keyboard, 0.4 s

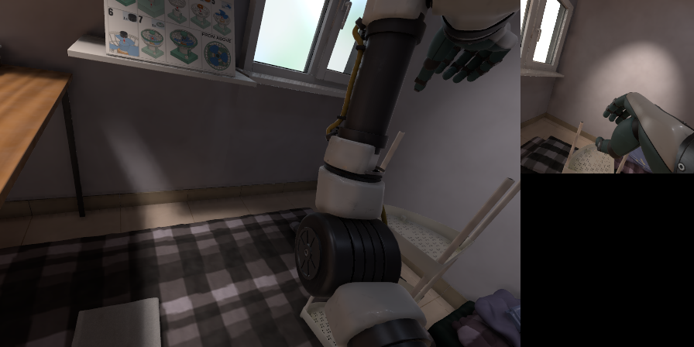R 296 -19 434, 27 76 59, 71 -57 42, 40, tips 15 20 124, 21 74 125, 4 74 125, -12 75 122, -27 77 109. Base. Head -28 2. Camera 1062, 11 47 88, 97 -23 0

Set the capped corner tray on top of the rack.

B -9 -4 14.2
